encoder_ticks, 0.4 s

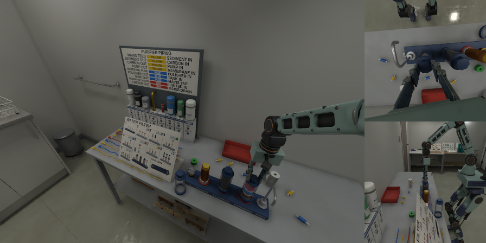R joints 26 25 39 110 -20 51 -168, 474 49 202, 1 0 -100, -20 98 0, 36. Torso joints 383. Base. Camera 0 174 740, 75 37 -55, 44 -90 0
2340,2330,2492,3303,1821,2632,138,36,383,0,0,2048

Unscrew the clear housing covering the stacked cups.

2340,2331,2492,3304,1820,2631,138,51,383,0,0,2048
